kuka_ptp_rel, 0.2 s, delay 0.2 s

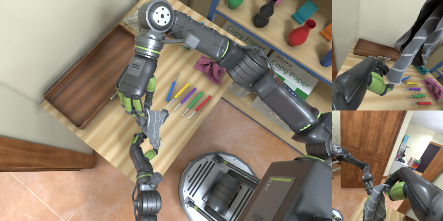R joints 94 11 -49 48 123 -96 -34, 497 11 384, -37 36 -86, 0 92 38, 0, tips 15 44 122, 22 56 125, 4 54 124, -12 51 122, -28 53 109. L joints 40 46 -51 122 39 -41 93, 475 32 138, 8 -86 -50, -100 -7 -4, 29, tips 15 -25 124, 21 -69 125, 4 -69 125, -13 -70 122, -28 -72 110. Torso joints 383. Base. Camera 375 97 933, 14 -21 -97, -81 -59 1

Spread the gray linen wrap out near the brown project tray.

L: PTP_REL {A1 -0.02, A2 0.03, A3 0.04, A4 0.09, A5 -0.01, A6 -0.06, A7 0.04}
L: GRIP(31.9)
